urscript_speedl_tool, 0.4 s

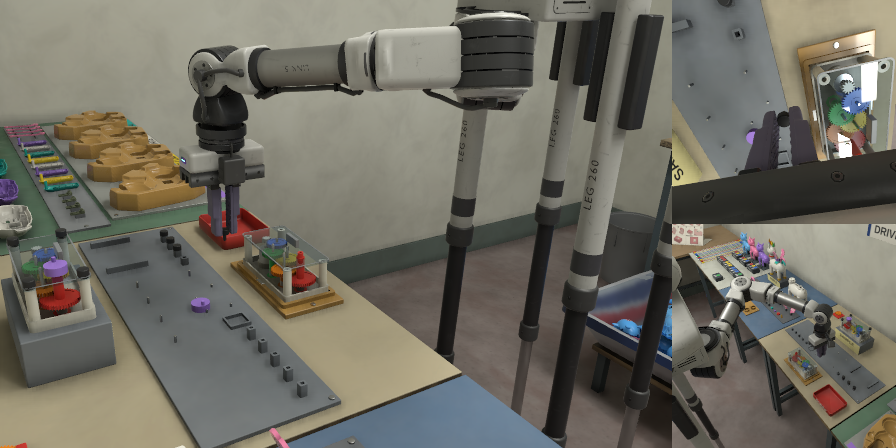R -155 367 888, -1 100 0, 85 1 52, 12. Base. Camera 457, 1 38 93, 100 -3 0

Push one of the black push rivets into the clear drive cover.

speedl(in_tool([-0.191, 0.084, -0.008, 0.00, 0.00, 0.00]), a=5)
rq_move(255)
set_base([0.000, 0.000, 0.000])
